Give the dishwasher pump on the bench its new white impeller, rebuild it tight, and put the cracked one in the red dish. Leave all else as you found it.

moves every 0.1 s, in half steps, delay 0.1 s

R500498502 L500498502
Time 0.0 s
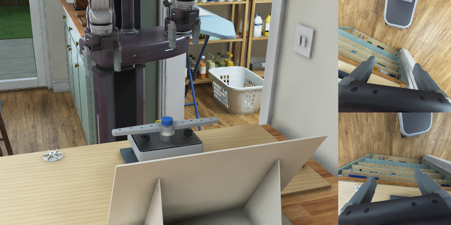C524 R447614585500600500581500558094e439512637 L514603632500600501581500558094e513510691

R500494502 L500494502
R502484502e500484500 L500484502e500484500
R501468504e500468500 L501470504e500468500
R499456504e500458500 L501456504e500458500
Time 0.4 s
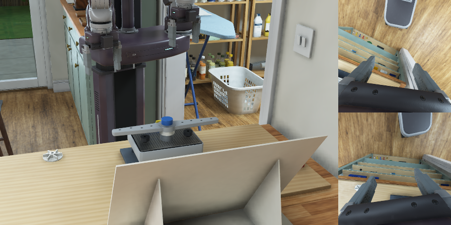C524 R447611585500600500581500558094e439508638 L514600632500600501581500558094e513507691

R499446504e499456506 L499446504e499456504
R502446502e499456506 L500448502e499456504
R502454502e500456500 L500454502e500458502
R500458502e500458498 L502458502e500458500
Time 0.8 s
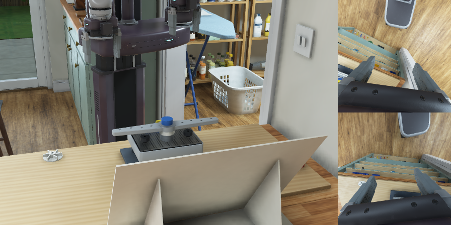C524 R447600585500600500581500558094e439499638 L514589632500600501581500558094e513497692

R500458502e500458500 L501458504e500458500
R500454502e500458502 L499456504e500458500
R501458504e500458500 L499458504e500458500
R501456504e500458500 L500458502e500458500
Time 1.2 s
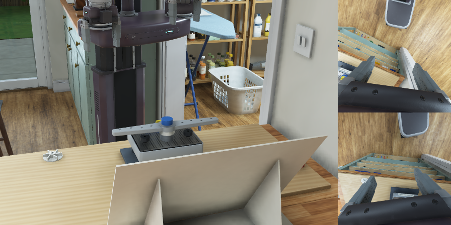C524 R447591585500600500581500558094e439490639 L514580632500600501581500558094e513488692

R500458502e500458500 L502458502e500458500
R500464502e501460496 L502464502e500460498
R500476502e501466492 L499476504e501466494
hold
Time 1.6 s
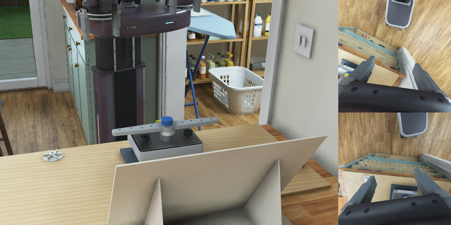C524 R447584585500600500581500558094e439481638 L514573632500600501581500558094e513480691

R502496502 L500496502
hold
L502496502
R499496504
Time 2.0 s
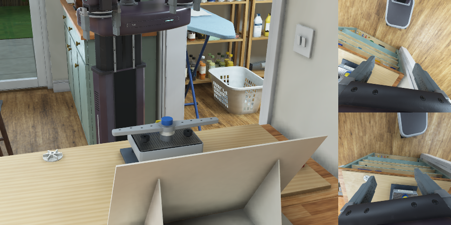C524 R447584585500600500581500558094e439481637 L514573632500600501581499558094e513480691

R504502503500500500466 L504502501500504500472
R520518501 L511518492500520500500
R539538496 L520538479500538500500
R558558493 L532560464500558500500
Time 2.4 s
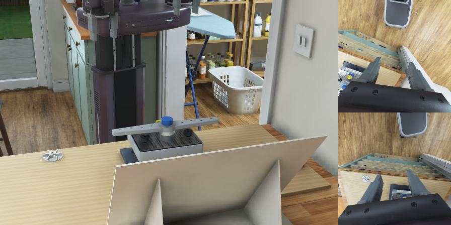C524 R451588585500600500581500558060e441483634 L516577630500600501589500546066e513481687

R568568490498498500500 L542576452498572500500
R572572491 L546582451498580500500
R572572491 L546582451498582498500
R572570493500498498500 L546582453498582498500
